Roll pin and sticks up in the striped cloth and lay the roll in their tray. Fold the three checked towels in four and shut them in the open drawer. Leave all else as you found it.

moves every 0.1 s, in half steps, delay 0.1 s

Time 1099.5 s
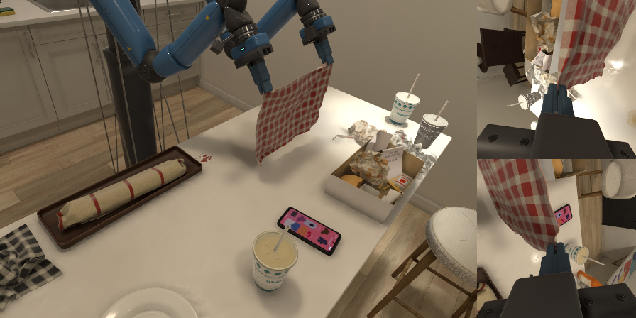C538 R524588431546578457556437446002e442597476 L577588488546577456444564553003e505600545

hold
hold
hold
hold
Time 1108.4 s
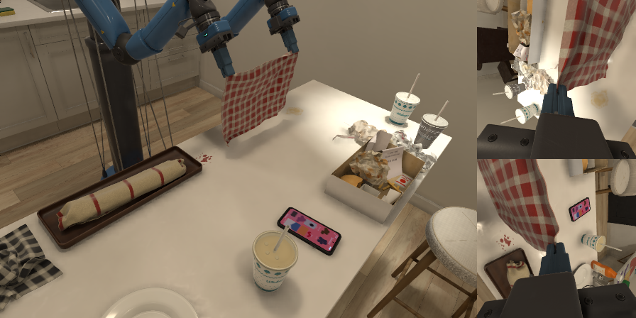C538 R501590452544579458557439445002e417595499 L554590509545578457443562554003e480599569

R521518481502500504500 L521518481504500504500
R513522487504500504500 L515522487504500504500
R510524491506500504500 L510526491504500506500
R506528494506500506500 L506528494504500506500
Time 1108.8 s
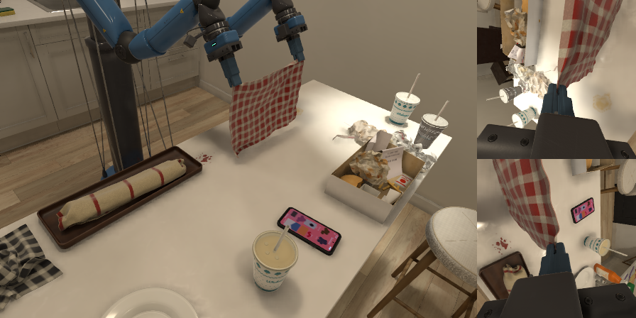C538 R505596448541583461560444443002e420592496 L559596505541582461440557556003e483595565

R504532496504500506500 L504530496504500506500
R496532502504500506500 L498530502506500506500
R487530511506500506500 L489530511506500506500
R477526521506500506500 L475528521506500506500
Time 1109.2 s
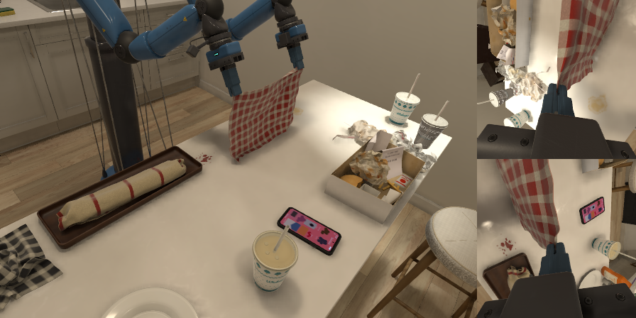C538 R505603449537586465562449440002e419592496 L558602505537586464438552559003e482596566

R470524530506500506500 L468526530506500506500
R466524534506500506500 L466524532504500506500
R466522534506500506500 L468522532504500506500
R466522532504500506500 L468522532506500508500
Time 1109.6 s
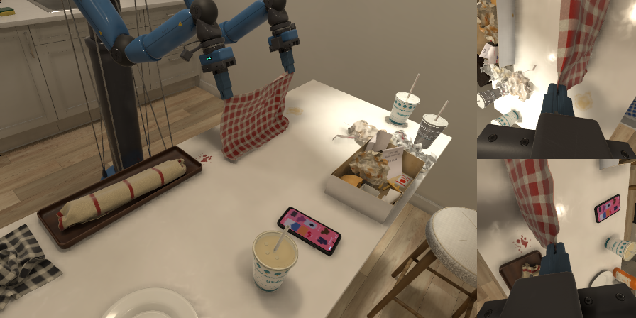C538 R498608455533589469564455438002e414597499 L551608512534588467436547560003e477600570

R466522532504500506500 L466522532506500508500
R466522532506500506500 L464522532506500506500
R466522534506500508500 L464522534506500506500
R466522534506500508500 L466524534506500506500
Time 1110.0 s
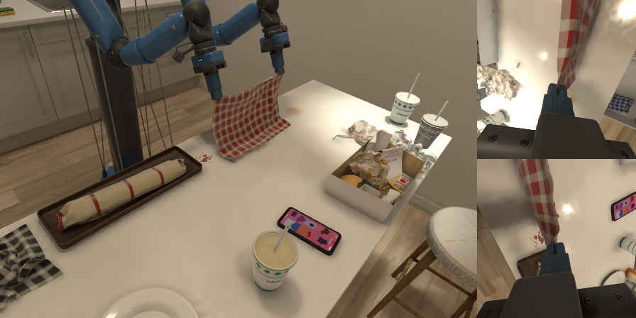C538 R491612462530591472566459437002e410600502 L544612518530591471434542562003e473603573

R466524532506500506500 L468526532506500506500
R468528532506500506500 L468528530506500508500
R468528532506500506500 L468528530504500508500
R470528530506500506500 L468530530504500506500
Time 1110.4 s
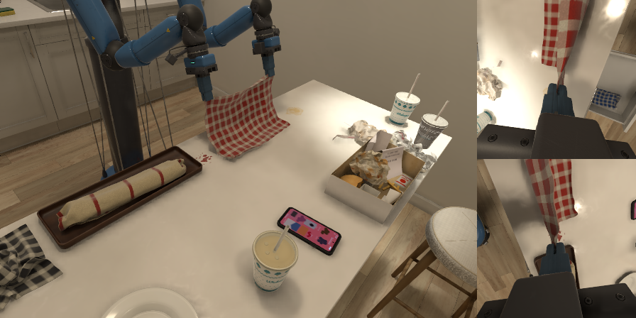C538 R483619470525594476568466435002e403604506 L536619526525594475432535564003e466607579

R470530530506500508500 L470530530506500506500
R469528528504500508500 L469528528506500506500
R471526528504500506500 L471526528506500506500
R471526526506500506500 L473526525506500506500
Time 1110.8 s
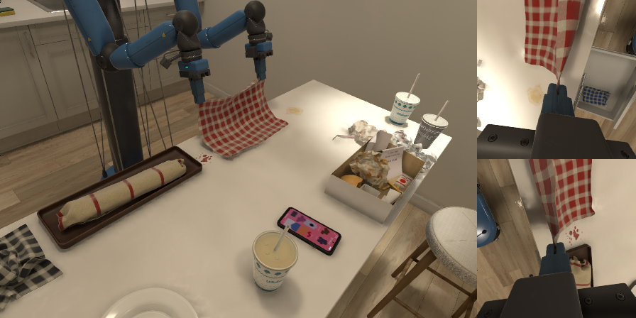C538 R476625476521596480569471434002e397607509 L530626532521596479430530566003e460609583

R473526525506500506500 L473526525506500506500
R475524523506500506500 L475524523506500506500
R477522523506500506500 L477522521504500506500
R481518519504500506500 L481520517504500506500
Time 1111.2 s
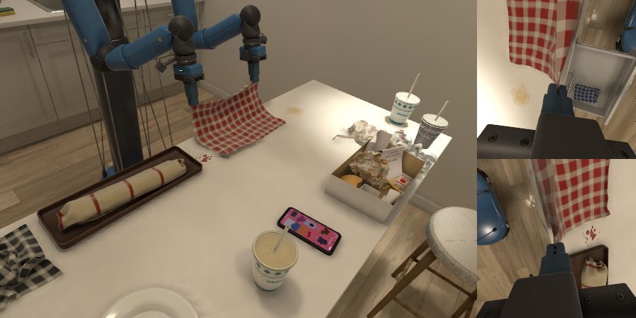C538 R471631481516597485570477432002e392609511 L524631537517597483429524567003e455611586

R487512513502500504500 L487514513
R492506506 L492506506502500502500
hold
hold
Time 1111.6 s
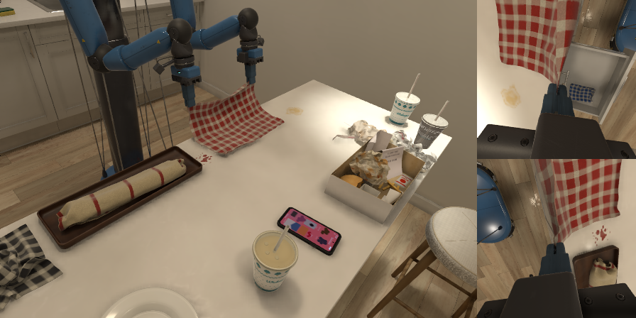C538 R469632483515598485571479432002e391609511 L522633539516598485429522567003e454611587

L500500500
hold
R500500500
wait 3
R492498506 L494498506
R483498515 L487498513
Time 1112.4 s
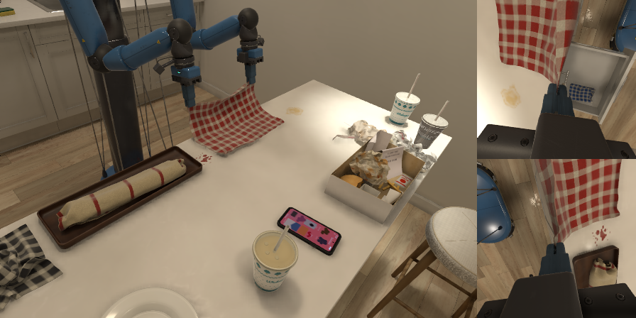C538 R469632483515598486571479432002e390609511 L522633539515598485429522567003e453611588

R475500521 L477498521
R469500526 L471496528
R467498528 L471496528
R471498528 L473500525
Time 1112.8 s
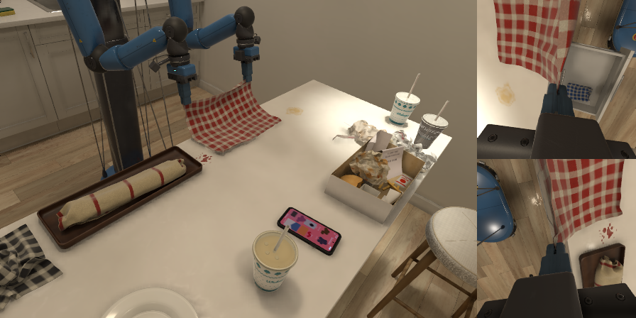C538 R463632488515598485571479432002e384611514 L517632544516598485429522567003e448612592

R475500525 L475502523
R477502523 L479500521
R483500517 L483500517
R489500511 L487500513
